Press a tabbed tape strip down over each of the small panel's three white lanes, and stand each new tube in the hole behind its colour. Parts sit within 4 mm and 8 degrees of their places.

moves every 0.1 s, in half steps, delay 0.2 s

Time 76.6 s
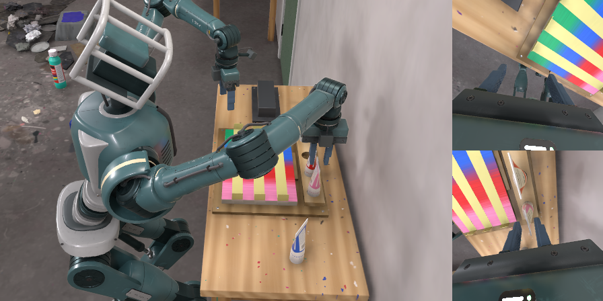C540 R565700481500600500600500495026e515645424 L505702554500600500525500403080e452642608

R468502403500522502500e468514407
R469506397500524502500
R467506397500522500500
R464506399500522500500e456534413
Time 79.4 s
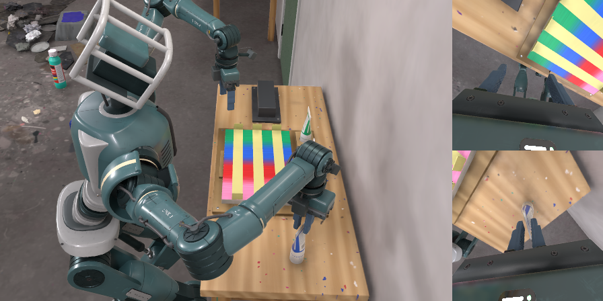C540 R549709431500600500583500444008e494664380 L505702554500600500525500403080e452642608

hold
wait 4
R500484500
R500462502500498500500
R500434508500492500500
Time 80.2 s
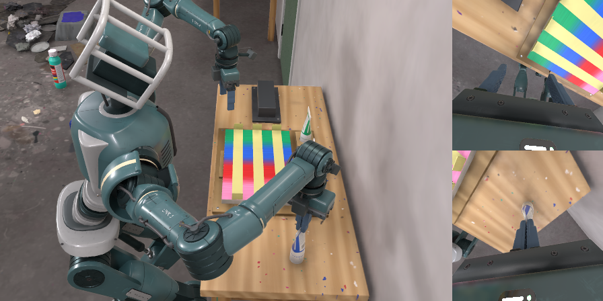C540 R549709431500600500583500444001e494664380 L505702554500600500525500403080e452642608

R498418520500488500500
R497430552500486500500
R496456582500484500500
R497482602498484500500e530452561
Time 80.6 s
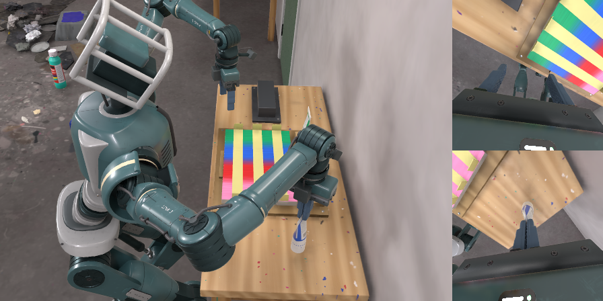C540 R549695434500600500586500449001e496657385 L505702554500600500525500403080e452642607

R497494606500486500500e532456567
R497500608500486500500e532464569
R497500608502486500500e534470571
R495502608500486500500e532472575
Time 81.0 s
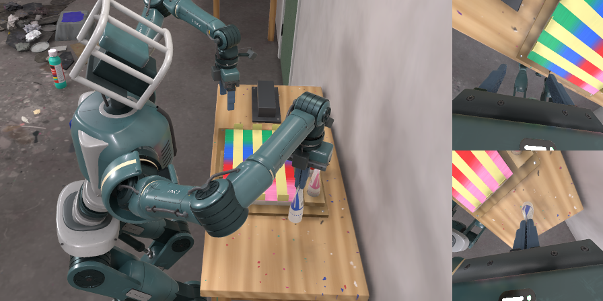C540 R548691455500600500591500459001e503648399 L505702554500600500525500403080e452642607

R495500608500486498500e530476579
R495500608500486498500e528482583
R497500608502486500500e526486587
R497500608502486500500e522490591
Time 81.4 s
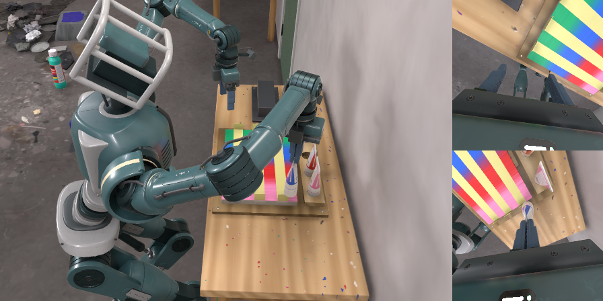C540 R547691477500600499595500468001e510643416 L505702554500600500525500403080e452642607

R497500606500486500500e518494594
R507498604500486500500
R524498601500486500500
R550500587500484500500
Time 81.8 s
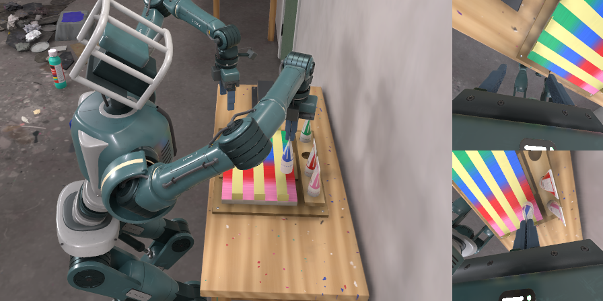C540 R547691500500600499598500478001e514642436 L505702554500600500525500403080e452642607

R570502574502484498500
R577508558502486498500
R575514546500488498500
R553524527500490500500
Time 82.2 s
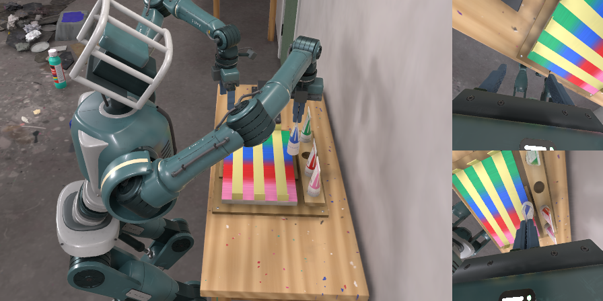C540 R558691518500600500599500489001e518649458 L505702554500600500525500403080e452642607

R526532511500492500500
R510524500
R504510498500498498500
hold
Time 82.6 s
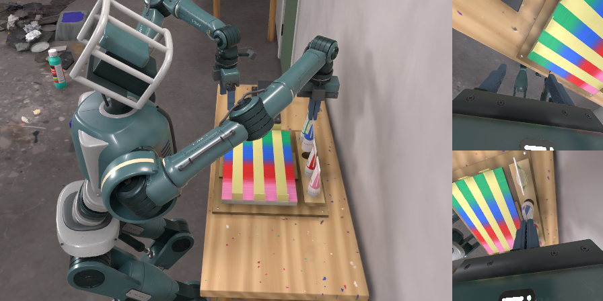C540 R567697523499600500600501496001e519657467 L505702554500600500525500403080e452642607

hold
R500508498
R502516496
R502522496
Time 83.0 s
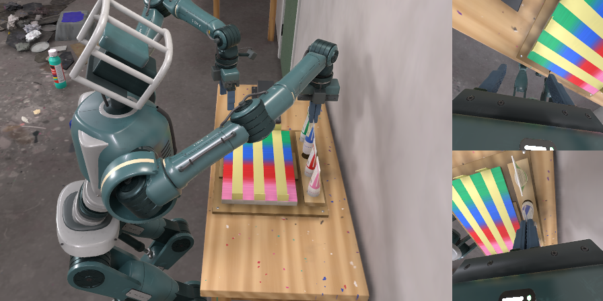C540 R567698523500600500600500496001e519656467 L505702554500600500525500403080e452642607

R502522498
R500522500
R500522500
R500522500
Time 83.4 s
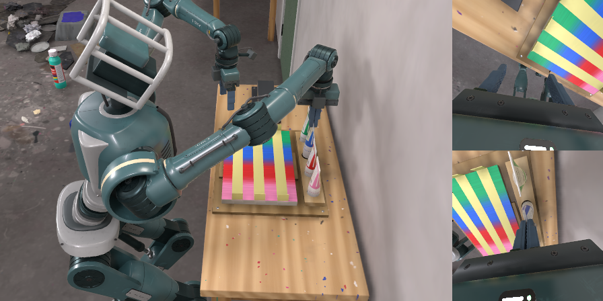C540 R568702522500600500600500496001e521658465 L505702554500600500525500403080e452642607

R500516500
R500508500
hold
R500504500
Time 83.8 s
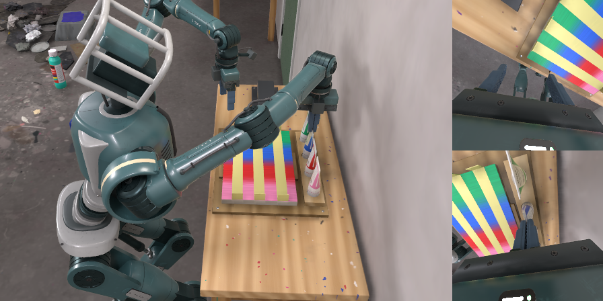C540 R568706522500600500600500496001e522658464 L505702554500600500525500403080e452642607

hold
R500504500500500500513
hold
hold
hold
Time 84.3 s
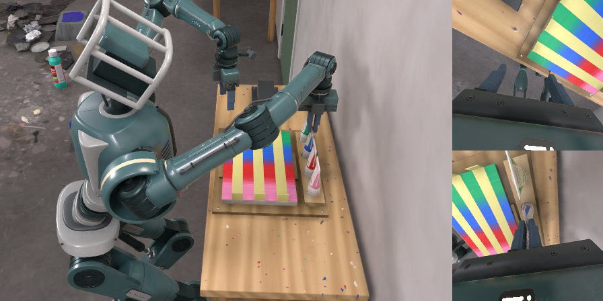C540 R568706522500600500600500496014e522659463 L505702554500600500525500403080e452642607

R500498500500500500540
R500484500500500500540
R496466500500500500540
R480448502500500500538
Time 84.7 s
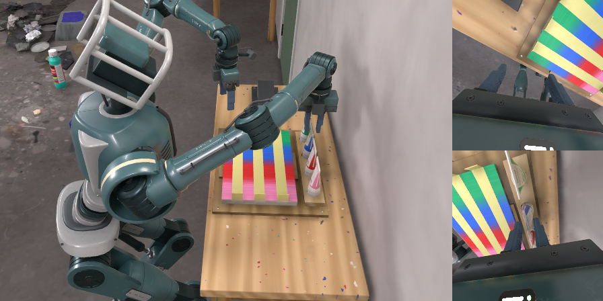C540 R568705522500600500600500496032e522658464 L505702554500600500525500403080e452642607

R460442501e480458490
R432458502
R410482502
R400496502
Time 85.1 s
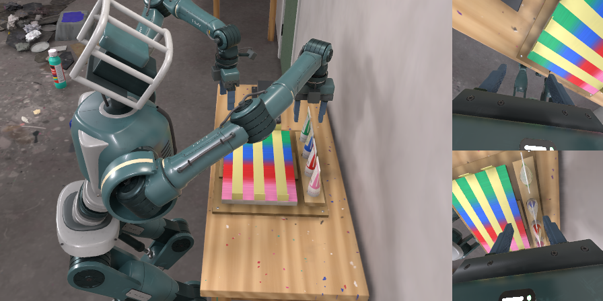C540 R560695523500600500600500496068e518651461 L505702554500600500525500403080e452642607

R406496502
R426496502
R452498503
R476500501
